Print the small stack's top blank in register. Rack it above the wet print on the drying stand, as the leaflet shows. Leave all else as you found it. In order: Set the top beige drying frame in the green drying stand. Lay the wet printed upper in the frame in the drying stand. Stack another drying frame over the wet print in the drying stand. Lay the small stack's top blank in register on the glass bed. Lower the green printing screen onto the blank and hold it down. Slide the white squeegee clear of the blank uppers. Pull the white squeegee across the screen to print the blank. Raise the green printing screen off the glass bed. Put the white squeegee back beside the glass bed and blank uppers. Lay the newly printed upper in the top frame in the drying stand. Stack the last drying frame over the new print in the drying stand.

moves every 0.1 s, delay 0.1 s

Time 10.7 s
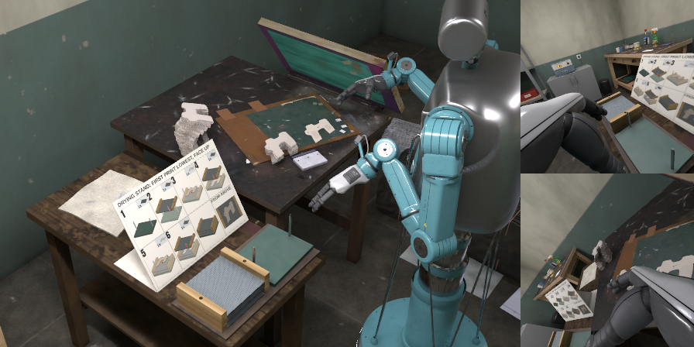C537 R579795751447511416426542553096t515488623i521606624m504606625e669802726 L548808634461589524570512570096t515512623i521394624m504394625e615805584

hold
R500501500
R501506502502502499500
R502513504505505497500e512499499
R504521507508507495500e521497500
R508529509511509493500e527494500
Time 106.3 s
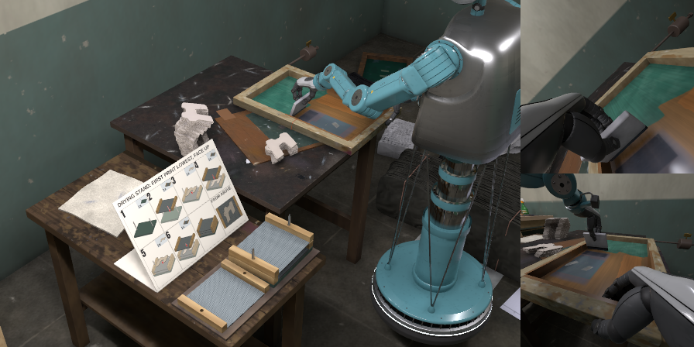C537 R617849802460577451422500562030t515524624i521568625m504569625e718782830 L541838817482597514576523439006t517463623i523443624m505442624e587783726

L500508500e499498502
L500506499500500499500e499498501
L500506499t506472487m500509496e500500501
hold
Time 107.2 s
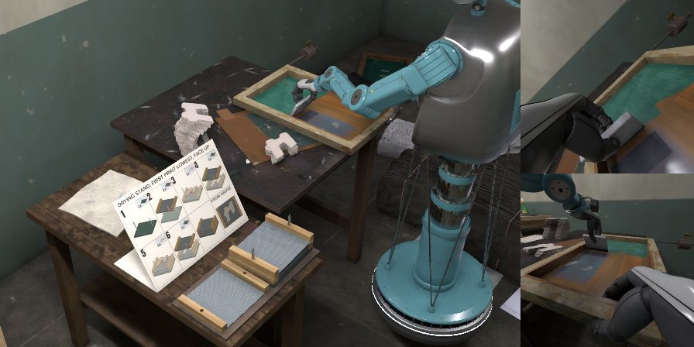C537 R617849802460577451422500562030t515524624i521568625m504569625e718782830 L543839815482597515576523439007t517465623i523443624m505443623e586784723

L519505484t506470486i497521490m500508497
L520505483
L520505483
L520505482i500518492
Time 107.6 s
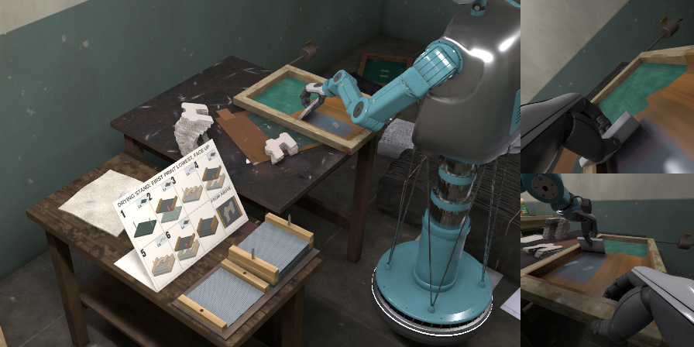C537 R617849802460577451422500562030t515524624i521568625m504569625e718782830 L551839809482597515576524439007t517465623i519443624m505443624e588791714

L520505483e504510481
L520504483e504509482
L520504483e505509483
L520505482e507509483
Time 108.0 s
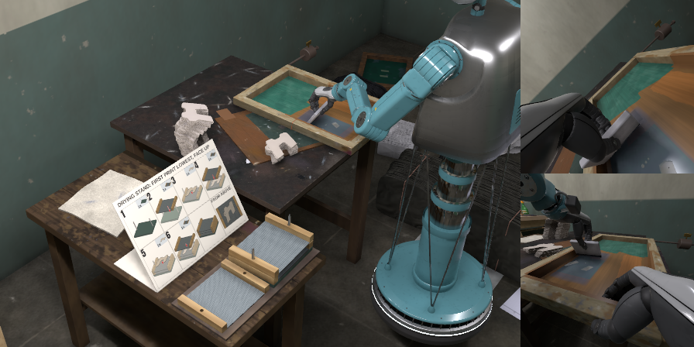C537 R617849802460577451422500562030t515524624i521568625m504569625e718782830 L559840803482597515576524439007t517464623i519442624m505443624e590795707

L520504483t505470486e507508483
L520504483e507508484
L521504483e508507484
L521504482e508507484
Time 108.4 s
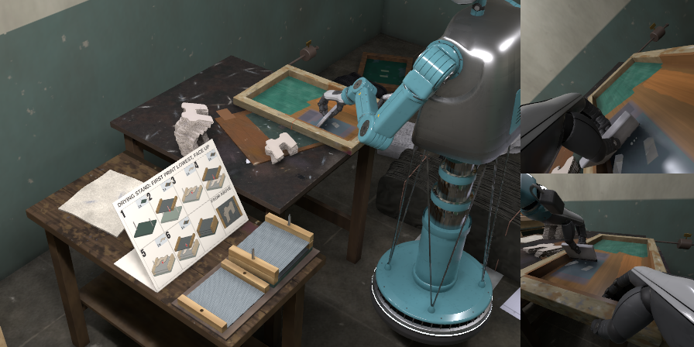C537 R617849802460577451422500562030t515524624i521568625m504569625e718782830 L567840796482597515576524439007t517464623i519442624m505443624e593798700

L520504482e508506485
L520504483t504470486m500507497e508506485
L520504483e508505486
L520504483
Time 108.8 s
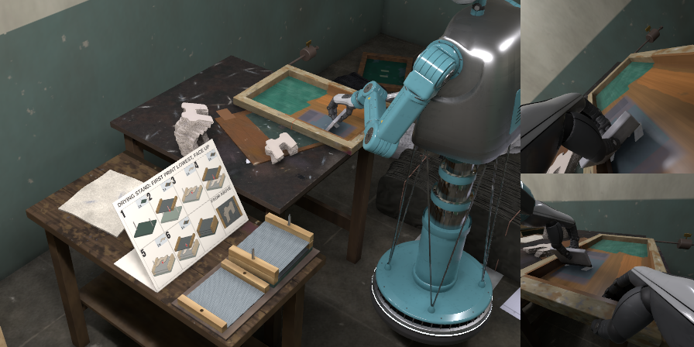C537 R617849802460577451422500562030t515524624i521568625m504569625e718782830 L575840790482597515576524439007t516464623i519442624m505442624e596800694

L520504483
L520504483
L521504483
L519504484
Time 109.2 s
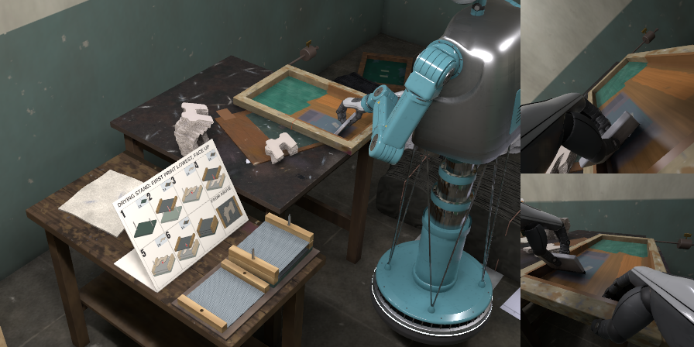C537 R617849802460577451422500562030t515524624i521568625m504569625e718782830 L583840783482597515576524439007t516464623i519442624m505442624e600802688

L516502486
L508493492498500497500
L499482497496500496500e493498505
L493470501496500496500t503472486i501520491e488496511
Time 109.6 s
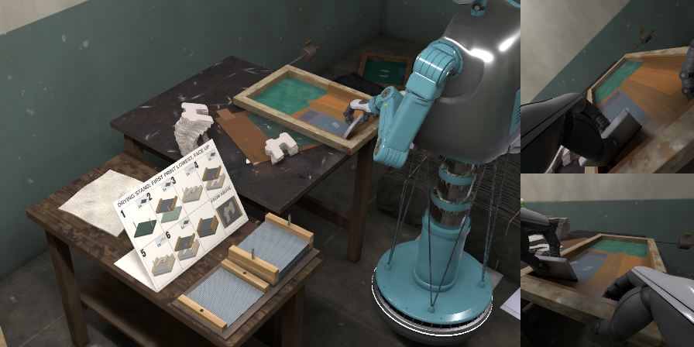C537 R617849802460577451422500562030t515524624i521568625m504569625e718782830 L587836780484598513576520439006t516463623i519441625m505443624e601802686

L491465500497500496500e487495511
L486470489500503498500
L480479475503506502500
L477491464507509506500
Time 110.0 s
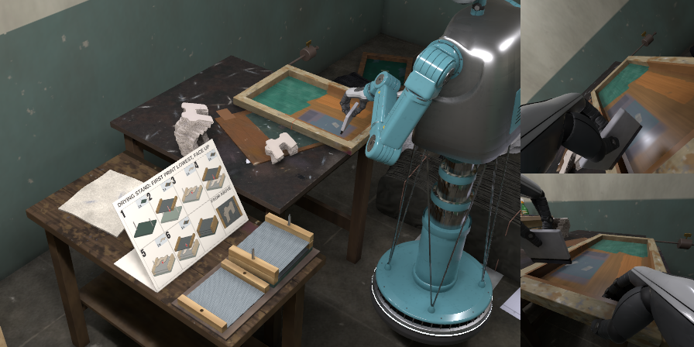C537 R617849802460577450422500562030t515524624i521568625m504569625e718782830 L581824775487598513574519435006t516462623i516441625m505443624e594800682

L475499458510510509500
L475502456511511510500t502474488m500508496e483468425
L475502456512511510500e486460430
L475502456512511509500
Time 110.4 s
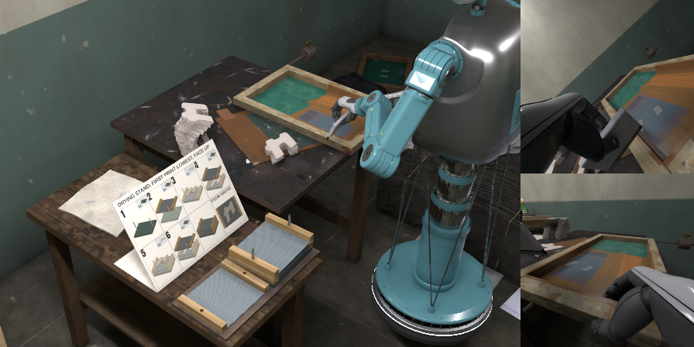C537 R617849802460577451422500562030t515524624i521568625m504569625e718782830 L570824758477592531560539430006t515462623i516441625m504443624e587787652

L476503457511510509500
L479506463512509510500
L484509469512509510500
L491510479510507507500
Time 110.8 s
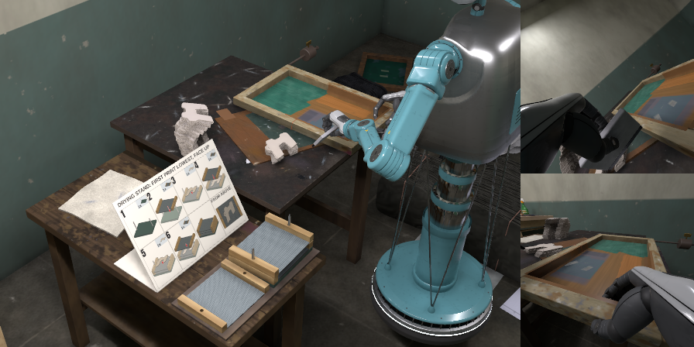C537 R617849802460577451422500562030t515524624i521568625m504569625e718782830 L560825743471581550543558431006t515462623i516441625m504443624e594777634

L497512487507503505500
L498512494504501504500
L499513492503500503500e577538535
L499512490504500503500t501474487i503522490e566530541
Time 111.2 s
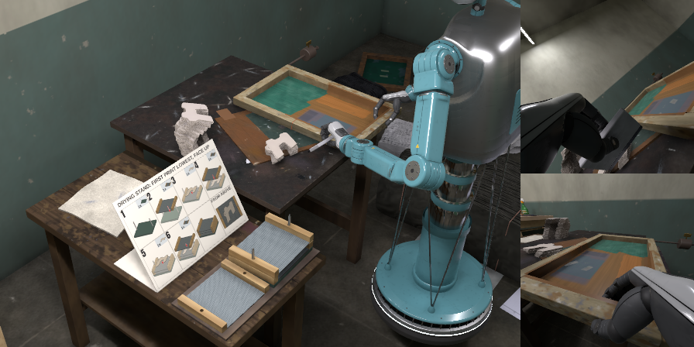C537 R617849802460577451422500562030t515524624i521568625m504569625e718782830 L559830738468576557537565434006t515462623i516441625m504443624e624791640

L501512490505500503500e547519536
R501498501497500502500 L501518492508500505500e534517541
R503493503493500505500 L503529492512500507500i494517492m500511495e524517546
R504488505489500508500 L506533492515500508500t506472487i493513493m500512494e509515540
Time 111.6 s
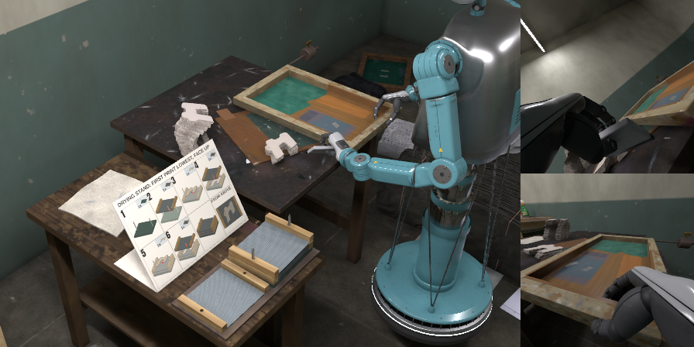C537 R617849802458574447422500562030t514524624i521569625m504569625e720782830 L559839734464566566532575442005t510463622i526447623m504439625e640799657

R505484506488500510500 L506530493515500509500t509472488m501513494e493512529
R506483507487500511500t501524492m501491497 L504525494512500508500e485509521
R506485508487500511500 L503520496509500506500
R507485509487500510500 L502516497507500505500i497517492
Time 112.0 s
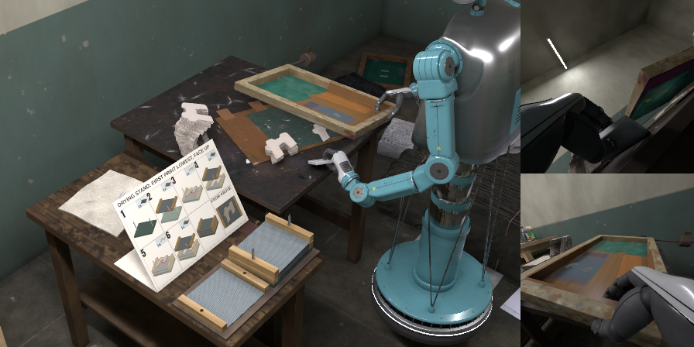C537 R619842804449557436422500563030t514524624i520569625m504569625e725782827 L561849732458548577523588458006t513463623i523443624m505441625e636803668

R507486509487500510500 L502514498506500504500t507472487m499510495
R508486510487500511500 L501514498506500503500
R508487510487500511500 L501513498506500503500
R508488511488500510500 L501509499504500502500
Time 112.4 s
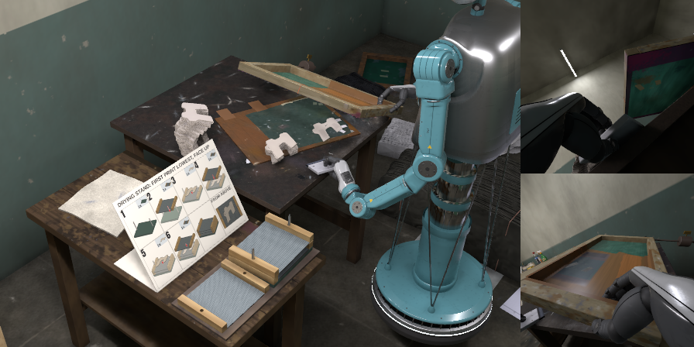C537 R621836807442537427422500563030t514524624i521569625m504569625e729783825 L561853731455536582518593468006t513464623i521443624m504442624e627805674

R509489511488500510500
R509490512487500511500 L500505500
R510490513487500511500 L500504500498500499500t508473487i499520491
R510491513487500510500
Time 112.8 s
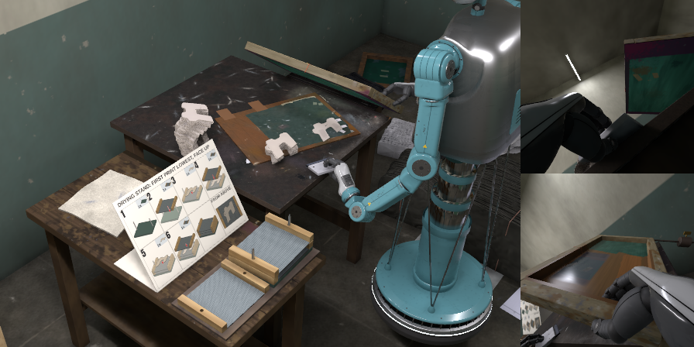C537 R624831811438515423422500563030t515524624i521569625m504569625e729785823 L561853731454534582516594470006t513463623i521442624m503441624e625805675

R510492513487500510500
R509494512489500510500
R508495511491500508500t502524493
R506496508493500505500
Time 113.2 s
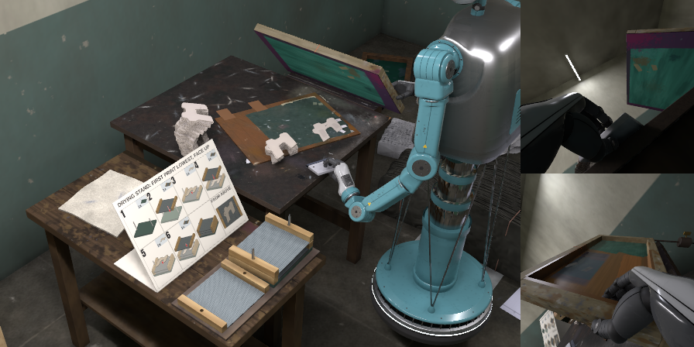C537 R627828815437495422422500563030t515524624i521569625m504569625e727787821 L561853731454534582516594470006t514463623i523442624m504441624e625805674

hold
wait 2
Rt501516496i500489497m500494498 Lt505482492i498514494m501507497
Rt500504500i500497500m500498500 Lt501496499i499503499m500502500
Rt500499500i500501500m500501500 Lt500501500i500499500m500499500
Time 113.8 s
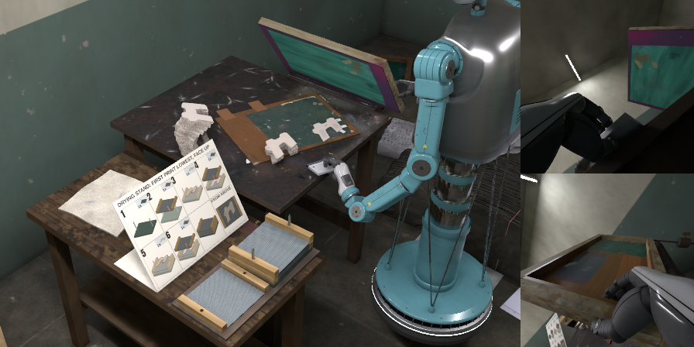C537 R628828816437491423422501563031t515524624i521569625m504570625e727787821 L561853731454534582516594470007t514463623i523441624m504441624e626805674

Rt500499500i500502500m500502500 Lt500502500i500499500m500499500
R500500500t500498500i500502500m500502500 Lt500503500i500499499m500499499
Rt500498500i500502500m500502500 L500503501t500503500i500499500m500498500
Rt500493500i500506500m500506500 Lt501508500i500493500m500493500
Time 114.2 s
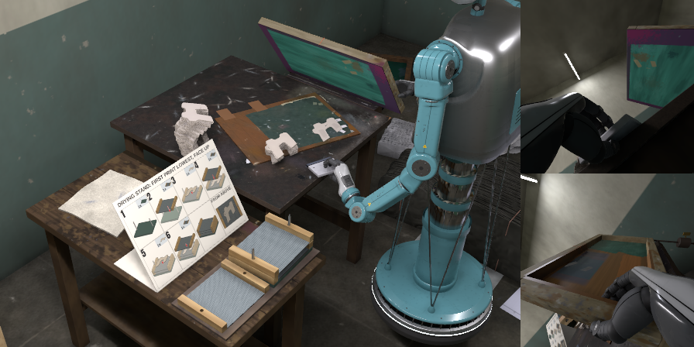C537 R628828816437491423422500563036t515521624i521572625m504572626e727787821 L561855731455535582517594469013t513467623i523439624m504439624e625805675

Rt500490500i500511500m500510500 Lt501514501i499488501m500489501
Ri500509500 Lt502515501i499490501
Lt501508501
Lt501501500i499498500
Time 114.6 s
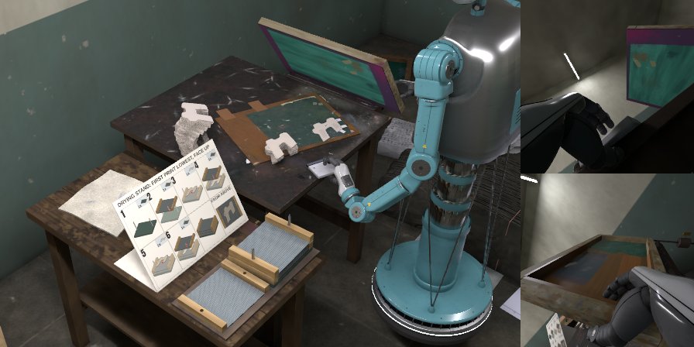C537 R628828816437491423422500563055t515512624i521582626m504581626e727787821 L561855731455536582517593469038t515481624i522428625m504428625e625805675

Lt500498500
R502500502 L500500500498500499500t500498500
R508501510 L501498499493500497500
R514502518 L503497497489500494500e524494478
R518503523 L503496496486500492500e523490467
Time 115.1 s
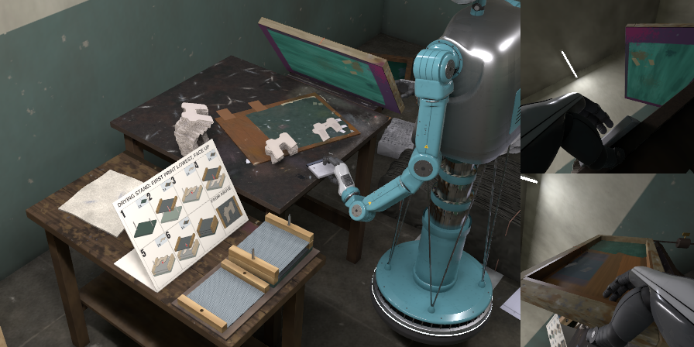C537 R630828819437491423422501563055t515511624i521582626m504582626e727786822 L562855731456543579520590463037t515479624i521428625m504428625e631804670

R521502523502500499500 L503495496484500491500e516487460
R526499519507502498500 L503494497484500491500e508484458
R530497514512505496500 L504495498484500491500e501483461
R530496508515506495500 L503496498484500491500
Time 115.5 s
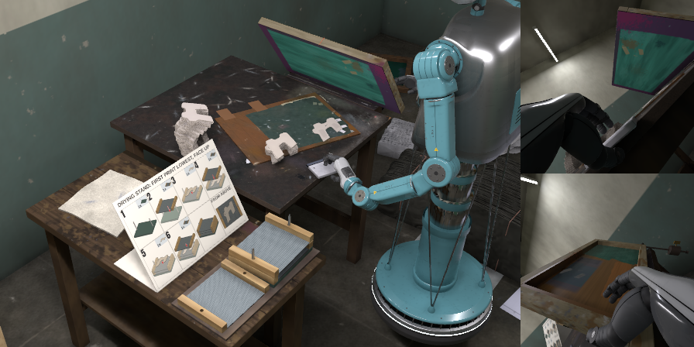C537 R640828827436498424424498564055t515511624i521582626m504582626e734780825 L563854729463565567531576443037t515479624i521428625m504428625e635798653

R527495503517507494500 L501495499484500491500
R525494500517507494500e534474495 L498494502483500491500
R526494499517507494500e531474493 L497494504483500490500
R526494499517507494500e528474492 L497493505484500491500
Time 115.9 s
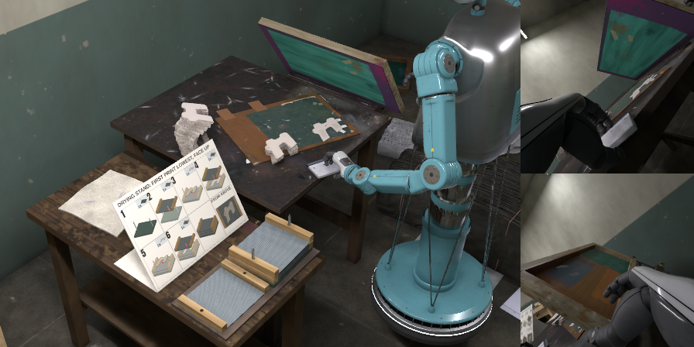C537 R652827829429522433430488570055t515511624i521582626m504582626e747769823 L564852729473583548540555427037t515479624i521428625m504428625e621789638

R525494500516507494500e526474491 L497493505484500491500
R525494500516506494500e525477487 L498494504484500491500
R525495499517506494500e525479482 L497496501483500491500
R525495498517507494500 L498497500486500492500
